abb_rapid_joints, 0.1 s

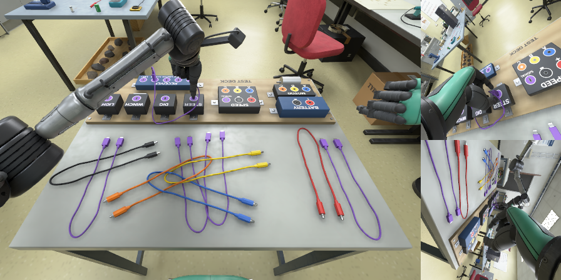R joints 126 104 -114 113 139 -54 -133, 476 -345 133, 80 21 -56, -26 97 0, 12, tips 15 27 124, 15 66 125, 7 43 74, -10 40 66, -21 39 60. L joints 75 20 -57 91 31 -94 57, 614 48 82, 1 2 -100, -99 -11 -1, 10, tips 14 -30 125, 15 -64 126, 7 -45 63, -10 -43 57, -22 -42 52. Torso joints 198. Base. Head 0 40. Camera 162 0 400, 64 0 -77, 0 -100 0
T_ROB_R: MoveAbsJ [126.2,104.2,-114.4,112.7,138.6,-54.4,-132.7], vmax, fine, tool0;
T_ROB_R: g_MoveTo 12.4;
T_ROB_R: Set_thumb [14.9,27.1,124.1];
T_ROB_R: Set_index [15.5,65.6,125.1];
T_ROB_R: Set_middle [6.6,43.3,74.0];
T_ROB_R: Set_ring [-9.7,40.4,66.1];
T_ROB_R: Set_little [-21.0,38.6,59.7];
T_ROB_L: MoveAbsJ [75.0,20.1,-56.9,91.0,30.6,-94.1,56.5], vmax, fine, tool0;
T_ROB_L: g_MoveTo 9.6;
T_ROB_L: Set_thumb [13.8,-30.0,124.6];
T_ROB_L: Set_index [15.0,-64.1,125.7];
T_ROB_L: Set_middle [6.6,-45.1,63.4];
T_ROB_L: Set_ring [-9.6,-42.5,57.2];
T_ROB_L: Set_little [-21.7,-41.6,51.6];
Set_torso [197.9];
Set_base [0.0,0.0,0.0];
Set_head [0.0,39.9];

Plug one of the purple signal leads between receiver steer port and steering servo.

T_ROB_R: Set_thumb [15.0,27.0,124.1];
T_ROB_R: Set_index [15.4,65.8,125.0];
T_ROB_R: Set_middle [5.7,43.4,73.8];
T_ROB_R: Set_ring [-9.7,39.9,66.5];
T_ROB_R: Set_little [-20.7,38.6,59.7];
T_ROB_L: MoveAbsJ [75.5,19.8,-56.2,90.4,31.6,-94.6,55.9], vmax, fine, tool0;
T_ROB_L: g_MoveTo 8.6;
T_ROB_L: Set_thumb [13.9,-30.1,124.6];
T_ROB_L: Set_index [15.3,-63.4,125.6];
T_ROB_L: Set_middle [6.6,-43.3,68.1];
T_ROB_L: Set_ring [-9.7,-40.0,62.7];
T_ROB_L: Set_little [-21.1,-40.0,56.7];
Set_base [0.0,-0.1,0.0];
Set_head [0.2,39.8];
